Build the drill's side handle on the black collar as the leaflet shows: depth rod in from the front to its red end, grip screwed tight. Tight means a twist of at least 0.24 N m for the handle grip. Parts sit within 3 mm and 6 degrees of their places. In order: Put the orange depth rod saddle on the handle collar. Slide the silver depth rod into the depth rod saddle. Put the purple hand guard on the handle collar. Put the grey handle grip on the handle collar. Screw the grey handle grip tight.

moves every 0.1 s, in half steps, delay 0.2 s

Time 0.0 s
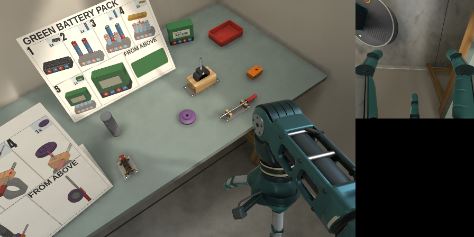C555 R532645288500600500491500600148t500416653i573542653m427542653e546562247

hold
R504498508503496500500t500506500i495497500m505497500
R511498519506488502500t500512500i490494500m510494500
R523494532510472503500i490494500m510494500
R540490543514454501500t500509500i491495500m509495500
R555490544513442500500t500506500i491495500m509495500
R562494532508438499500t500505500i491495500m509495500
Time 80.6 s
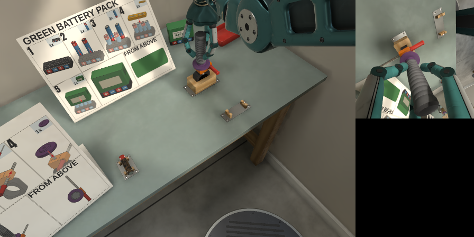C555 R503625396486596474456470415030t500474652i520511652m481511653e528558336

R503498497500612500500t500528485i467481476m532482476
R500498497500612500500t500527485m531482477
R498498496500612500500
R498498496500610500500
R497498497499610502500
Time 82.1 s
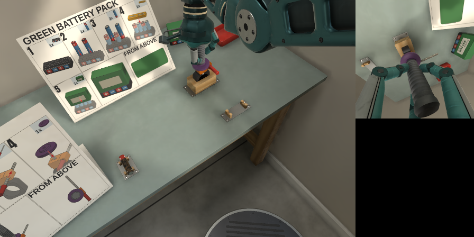C555 R502625396512595527537470588025t500477651i518510652m483510651e528558336

R500500503502612501500
R500500503502612501500
R500500503502612501500
R502500504500608500500
R500500503500590500500
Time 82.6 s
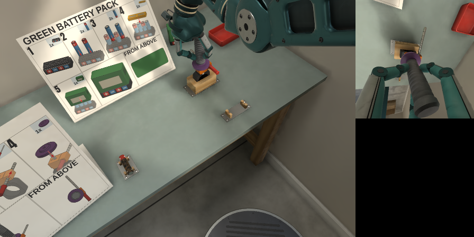C555 R502626396529596504595470513025t500477651i518510652m483510651e528558336

R500500503502568501500
R500500500502538501500i466482475m531483478
hold
hold
hold
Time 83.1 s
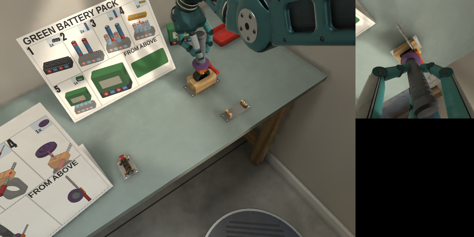C555 R502626397525596487585471456025t500477651i518510652m483510651e529558336

R500500500500496497500t500520490i473486483m524487485
R501500498498492499500t500507497i490495496m509495496
R500500497500474500500t500499500i500500501m500500501
R500500497500452500500t500499500i501500500m499500500
R501500496500422500500t500498500i501501500m499501500
R500500497498400499500t500498500i501501499m499501499
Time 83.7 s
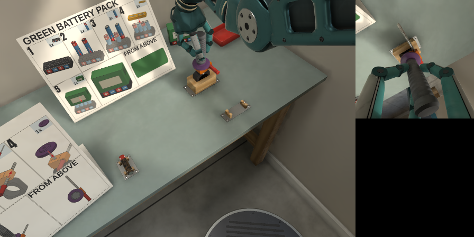C555 R503626397527596489588471463028t500476651i519511652m482510652e528558336

R500500497500390500500t500494500i505503499m494504499
R500500497500388500500t500493500i507504499m492504500
R504500498500390500500t500496500i506503500
R504498498498388499500t500499501m496502501
R504498498498388499500
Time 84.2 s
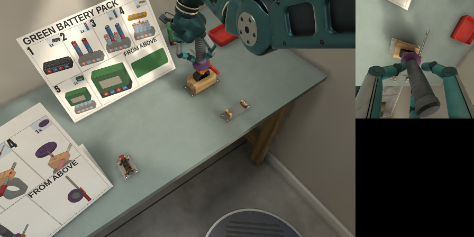C555 R503626396526595515585470544039t500470652i524514652m477513651e529559335

R503498500498388499500
R503500500498390499500
R503500500500390500500
R502500501500388500500
R502500501498388499500
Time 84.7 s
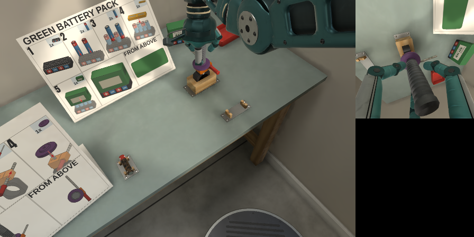C555 R503625396502595530506470595045t500469653i527515652m473516652e529559336

R502498501498388499500
R502498501500390500500
R500500503500390500500
R499500502501388498500
R499500502501388498500
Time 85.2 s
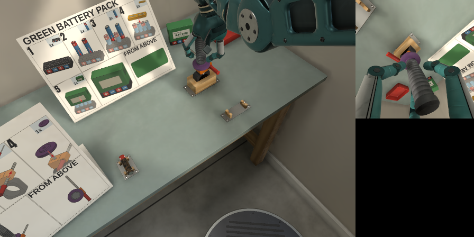C555 R503625397475595516422470554045t500469653i527515652m473516652e529559336

R499500502501388498500
R497500503500388500500
R497500503500388500500
R499500502500390500500
R499500502502392501500
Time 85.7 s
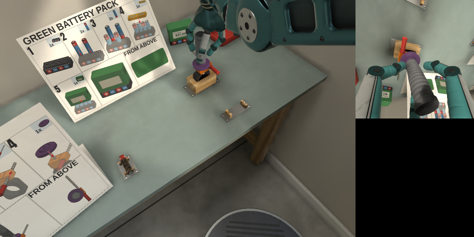C555 R503625397473596487413470460045t500469653i527515652m473516652e528558336

R499500502502410501500
R500500500501432498500
R500500500501462498500
hold
hold
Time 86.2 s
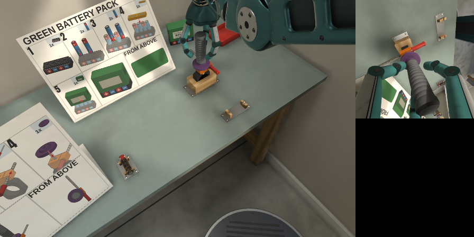C555 R503625397493596471474471408045t500469653i527515652m473516652e528558336

R500500500
hold
Rt500503500i499499500m502499500
Rt500505500i497498500m504498500
Rt500505500
Rt500505500i497498500m504498500
Rt500505500i497498500m504498500
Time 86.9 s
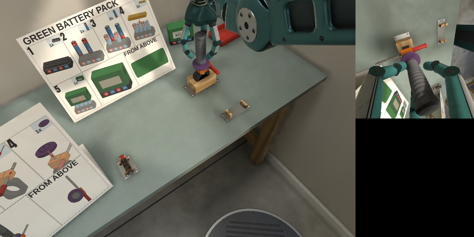C555 R503625397495596471479471407042t500471653i526515652m474515652e528558336

Rt500505500i497498500m504498500
Rt500501499i497498500m504498500
Rt500499499i497498500m504498500
R500500500499504502500t500501500i501500500m501500500
R501500498499526502500t500512496i488493495m513493494
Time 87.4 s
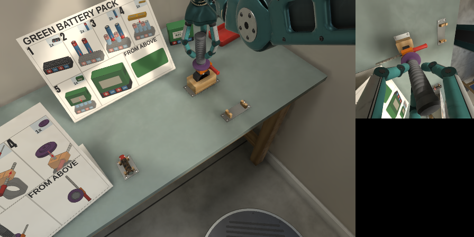C555 R503625397495596471479471407031t500477653i522513652m479512652e528558336

R503500497500554500500t500523489i475486485m525486484
R503500497500582500500t500529483i466481476m533481475
R501498496500602500500t500528484m532482476
R501498496500614500500m531482477
R501498496500616500500
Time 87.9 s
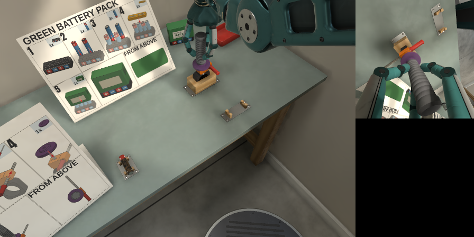C555 R503626397484596475448470420026t500479652i520511651m483510651e529559336

R499498494500616500500
R497498495499616502500
R495498496499616502500
R497498497499614502500
R497498497499614502500
